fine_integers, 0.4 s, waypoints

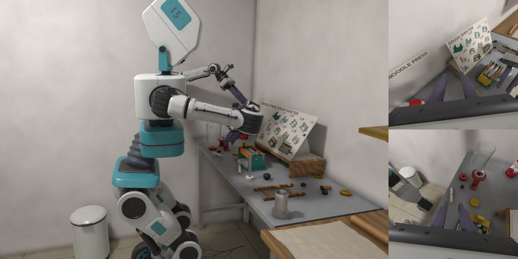R 394 118 109, -24 58 -78, 93 36 -1, 33. L 533 313 294, 60 -37 -71, -52 -85 0, 40. Base. Camera 0 -1262 536, 15 96 -24, 99 -15 -1
39365,11819,10888,-14319,-20827,-4943,3274,53286,31322,29385,26189,-7412,10867,3996,0,0,0

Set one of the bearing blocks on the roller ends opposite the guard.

36189,17338,5725,-12912,-21115,-4979,3274,53266,31357,29331,26188,-7412,10863,3996,-2,-1,4
